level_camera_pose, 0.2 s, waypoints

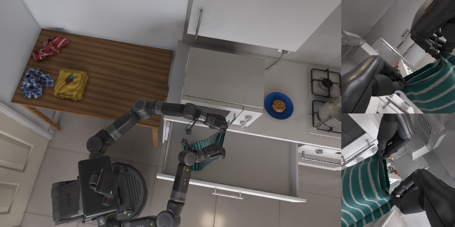R 326 1297 247, 61 79 -8, 71 -51 49, 0, tips 16 41 123, 23 54 127, 3 46 124, -13 47 122, -28 49 109. L 344 1279 367, 61 79 -9, -72 60 36, 0, tips 15 -44 125, 22 -54 127, 3 -50 126, -13 -47 122, -27 -49 109. Base. Camera 2441, 5 94 34, 100 -5 0
R582824312561579492571449549000t500500500i500500500m500500500r500500500l500500500 L586820342561579491428560536000t500500500i500500500m500500500r500500500l500500500 B500500500

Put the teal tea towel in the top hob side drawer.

R587830310562578491570449550000t504534481i495473487m502494496l500501500 L592825342563578491429561533000t506460478i495527487m502511494l500499500
